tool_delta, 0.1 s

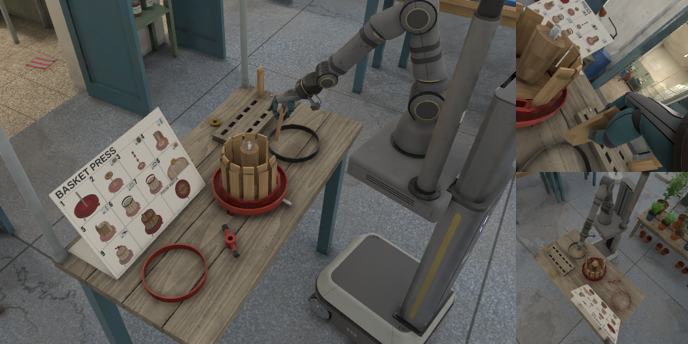R 72 930 1200, -13 99 8, -97 -14 20, 10, tips 13 27 105, 18 49 106, 3 50 105. Base. Camera 1108, 0 70 71, 100 0 0

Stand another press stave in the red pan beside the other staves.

R575485491495500490490t501506498i500496499m500499500 B500500500
